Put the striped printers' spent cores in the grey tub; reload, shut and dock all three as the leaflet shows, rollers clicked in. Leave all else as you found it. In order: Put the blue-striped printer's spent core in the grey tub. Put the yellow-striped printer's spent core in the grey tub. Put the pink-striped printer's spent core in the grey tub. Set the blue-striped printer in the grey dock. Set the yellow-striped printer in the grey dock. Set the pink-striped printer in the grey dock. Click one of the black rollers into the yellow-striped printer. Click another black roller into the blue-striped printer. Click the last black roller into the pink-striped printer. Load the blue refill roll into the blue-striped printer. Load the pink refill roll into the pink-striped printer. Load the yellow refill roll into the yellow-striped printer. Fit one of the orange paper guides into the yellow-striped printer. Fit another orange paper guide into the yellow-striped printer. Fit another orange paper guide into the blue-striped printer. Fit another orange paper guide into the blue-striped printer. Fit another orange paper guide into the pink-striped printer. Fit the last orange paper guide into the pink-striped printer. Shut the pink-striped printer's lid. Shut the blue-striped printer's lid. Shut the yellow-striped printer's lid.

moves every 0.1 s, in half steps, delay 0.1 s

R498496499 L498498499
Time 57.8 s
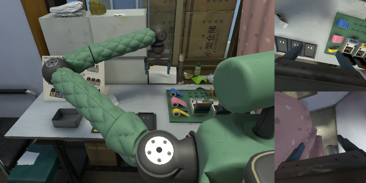C534 R689623485500600500600500493110e737542369 L521621482500600500600500493110e409585426

R506492502
R519488508
R535480516
R551472525
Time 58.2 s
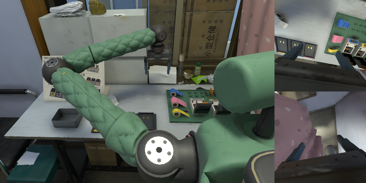C534 R692622486500600500600500493110e737543369 L521621482500600500600500493110e409585426

R559466531
R561466532
R552472527
R539478518
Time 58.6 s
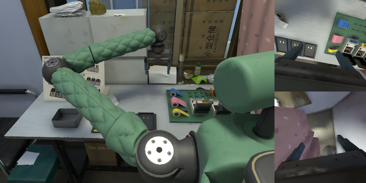C534 R705616493499600500600501493110e737543370 L521621482500600500600500493110e409585426

R525484510
R511490505
hold
hold
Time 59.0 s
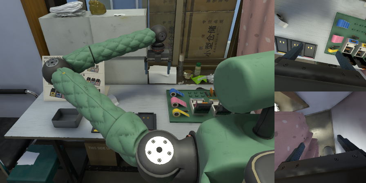C534 R710613496500600500600500493110e737544372 L521621482500600500600500493110e409585426

hold
R500496497
R500494497
R498492496
R496492495
hold
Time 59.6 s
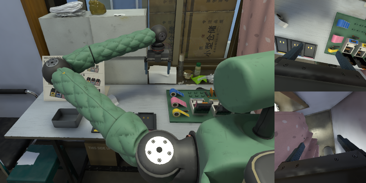C534 R710613496500600500600500493110e737544372 L521621482500600500600500493110e409585426

hold
hold
B493500500
B480500500
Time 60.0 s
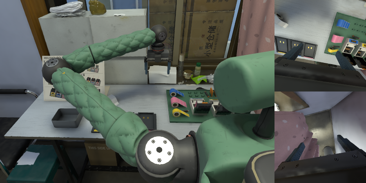C534 R710613495500600499600500493110e737543370 L521622481500600499600500493110e409585425

B470500500
B470500500
B480500500
hold
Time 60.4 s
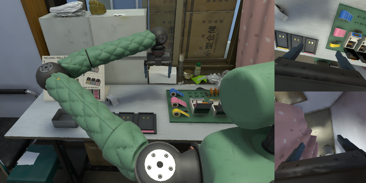C534 R709611482500600501600500493110e737544360 L520620468500600501600500493110e408584415

hold
hold
hold
hold
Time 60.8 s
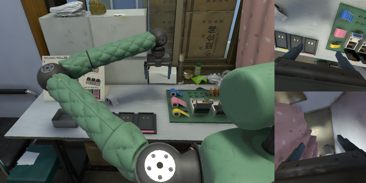C534 R709614484500600499600500493110e736544360 L521622471500600499600500493110e409585414

hold
hold
hold
hold
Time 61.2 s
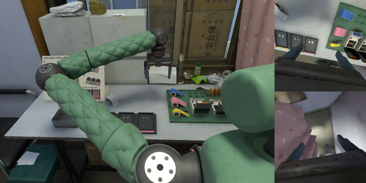C534 R709613483500600500600500493110e736544359 L520621469500600500600500493110e409585413

hold
L512496494500510500495
L526496494501520498485
L544498497501532498500
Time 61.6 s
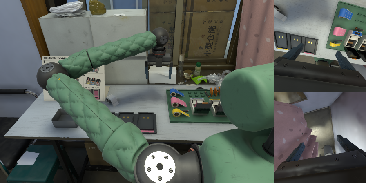C534 R709613483500600500600500493110e736544359 L523621469500600500599500486097e410585415

L557498497500542497486
L566498494500548497500
L567498492500550497489e552498547
L569498493498552499500e556494548
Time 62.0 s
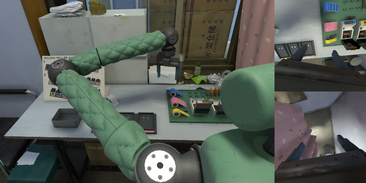C534 R709613483500600500600500493110e736544359 L536621468502600499590498457074e417585422

L570498492498554499488
L572502493498554496500
L571506494498552496489
L567516492498552499500
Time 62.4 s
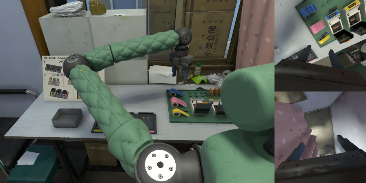C534 R709613483500600500600500493110e736543359 L554622467502600496562496421049e432585434

L566528491498550499492e562520545
L562542493498546499500e557526541
L554554494498542499493e554536539
L545566496498536499500e543544533
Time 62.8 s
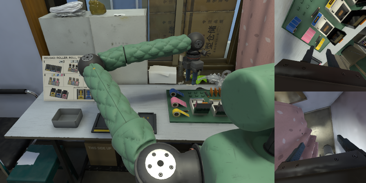C534 R709613483500600500600500493110e736543359 L568631466501600494530494405035e444589443

L538574495500530497495e539546528
L535576496498526499500e536546526
L534570495498526499495
L531570495498524499500
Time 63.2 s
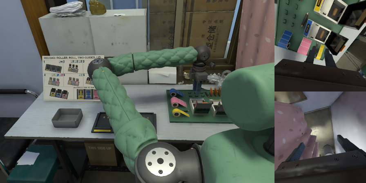C534 R709613483500600500600500493110e736543359 L575646465500600493511493401024e450596446

L528564495500522500497
L522550496501518498500
L517536497501512498500
L508520499500508500500
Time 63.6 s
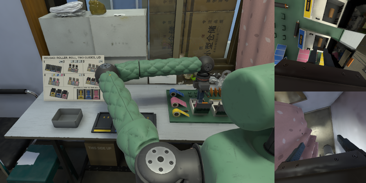C534 R709613483500600500600500493110e736543359 L581660465500600492495492400021e457605451

L501510498
L498504499
L498502499
hold
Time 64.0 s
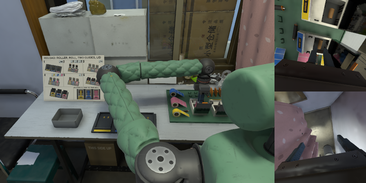C534 R709613483500600500600500493110e736543359 L582662465499600492493492401021e457606451

L500500497
hold
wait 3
L497496498
L495494496
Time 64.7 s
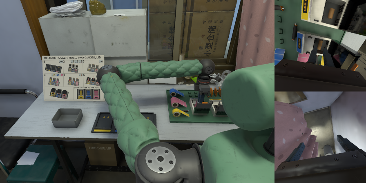C534 R709613483500600500600500493110e736543359 L582662465499600492493492401021e457607451

hold
hold
hold
L500518497e503508502
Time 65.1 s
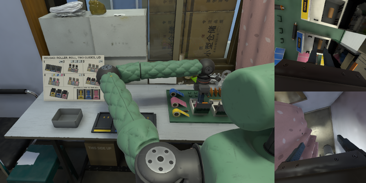C534 R709613483500600500600500493110e736543359 L582662464499600492493492401021e457606451

L498540496
L498546496
L498540496
L499530494
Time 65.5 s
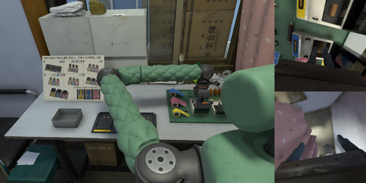C534 R709613483500600500600500493110e736544359 L582670464499600492493492401021e457609451

L499518494
L500508497501502498500
L498500499
hold
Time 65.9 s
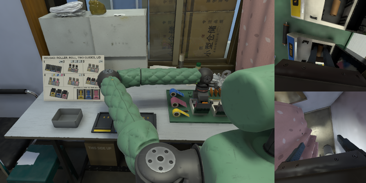C534 R709613483500600500600500493110e736544359 L582674464500600492493492401021e457612451

L498496499500500500495
hold
L498496499500500500495
hold
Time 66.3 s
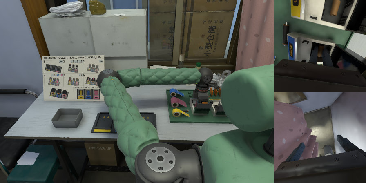C534 R709613483500600500600500493110e736544359 L582674464500600492493492401015e457612451

hold
hold
L498484499500500500495
L497466500
L499448502
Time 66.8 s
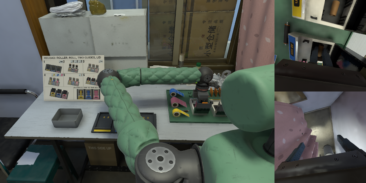C534 R709613483500600500600500493110e736544359 L582672464499600492493492401015e457612451

L496438502e504470501
L482436502
L463440500503500500500
L426466496
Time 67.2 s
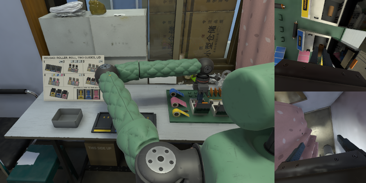C534 R709613483500600500600500493110e736543359 L579659465500600493493493401015e455605450

L392486496e411502456
L375496496501500498500e396508442
L376498494e400510437
L374498493e402510431
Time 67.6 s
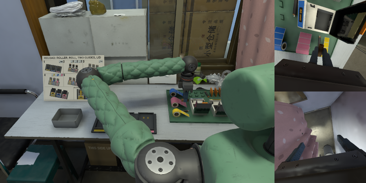C534 R709613483500600500600500493110e736543359 L556657464501600494492494400015e436604440

L377498493e405508426
L373498495502500501500
L376498494
L376498494
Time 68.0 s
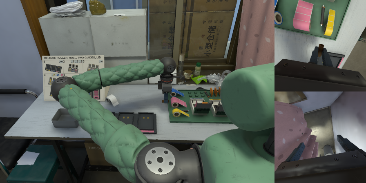C534 R709613483500600500600500493110e736544359 L529657463501600495492495400015e413605423

L373498495e424510411
L373498495502500501500e431506408
L376498494e436506407
L376498494
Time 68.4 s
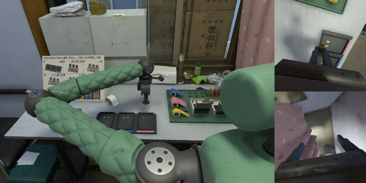C534 R709613483500600500600500493110e736544359 L501657462500600496492496400015e395607401

L375498496
L376500494
L375498496502500501500
L375498496
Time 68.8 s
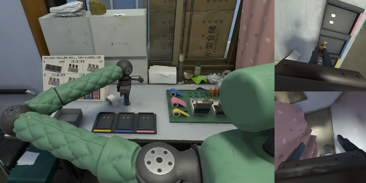C534 R709613483500600500600500493110e736544359 L474657462500600496492496400015e383610380

L374498493
L376498494502500501500
L377496495
L380496495
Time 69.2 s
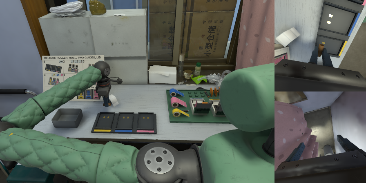C534 R709613483500600500600500493110e736544359 L446657461500600497492497400015e376612360

L377498495502500501500
L376498494
L376496494
L376498494502498501500
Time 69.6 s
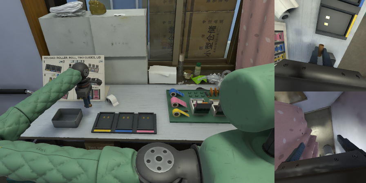C534 R709613483500600500600500493110e736544359 L419657460501600498492498400015e373613345

L379498494
L390496495502500501500
L402496496e497506488
L431500497502500501500e499508494
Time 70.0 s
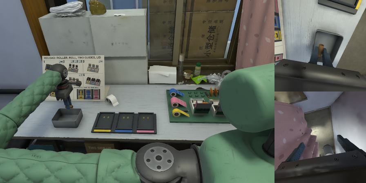C534 R709612483500600500600500493110e736544359 L393657459501600498492498400015e372613336

L457504498503500502500e500506500
L481504499
L497504498
L501504498
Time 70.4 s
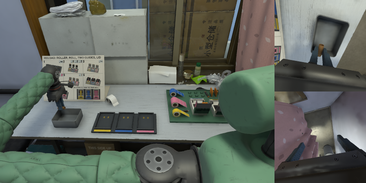C534 R709613483500600500600500493110e736544359 L384659459500600500492500400015e372614334

L501502498
L501500498501500498500
hold
hold
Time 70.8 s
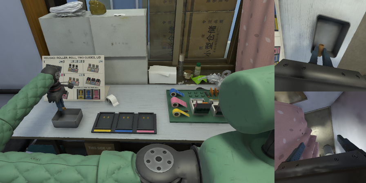C534 R709613483500600500600500493110e736544359 L384660459501600500492500400015e372614333

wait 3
L506496499
hold
L504494498
hold
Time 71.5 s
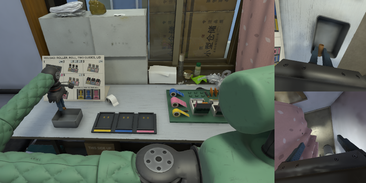C534 R709613483500600500600500493110e736544359 L385660459501600500492500400015e372614333

hold
L500518497
L498540496500498503500
L500550497
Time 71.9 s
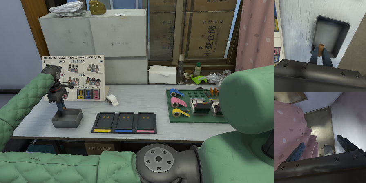C534 R709613483500600500600500493110e736544359 L385662459501600500492500400015e372614333

L501550498
L502544497
L502530497
L501520498
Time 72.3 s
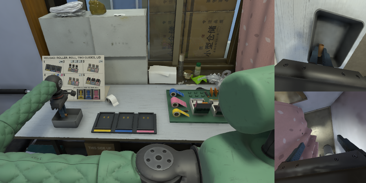C534 R709613483500600500600500493110e736544359 L384673459500600500493500400015e372614333

L501514498
hold
hold
L501498498
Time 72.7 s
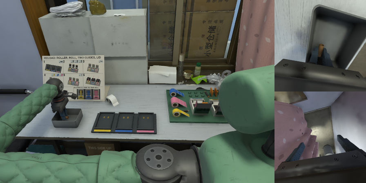C534 R709613483500600500600500493110e736544359 L384677459500600500493500400015e372614333

hold
L501498498500500500510
hold
hold
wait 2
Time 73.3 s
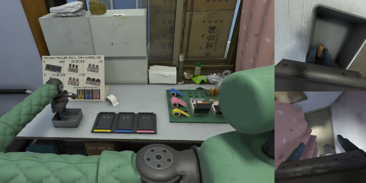C534 R709613483500600500600500493110e736544359 L384677459500600500493500400025e372614333

hold
L501478498
L501460498
L504438498
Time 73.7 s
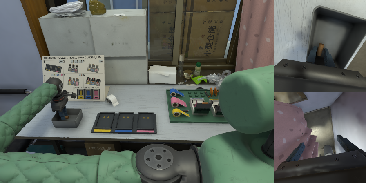C534 R709613483500600500600500493110e736544359 L384675459500600500493500400025e372614333

L511422498
L536418499
L563424498
L587426499
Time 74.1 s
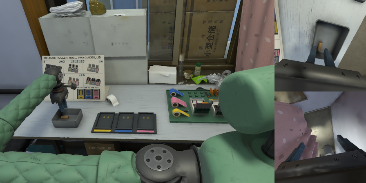C534 R709612483500600500600500493110e736544359 L390659459500600500493500400025e372613333

L602430499
L612442499497500500500
L617454498
L620470498498500499500
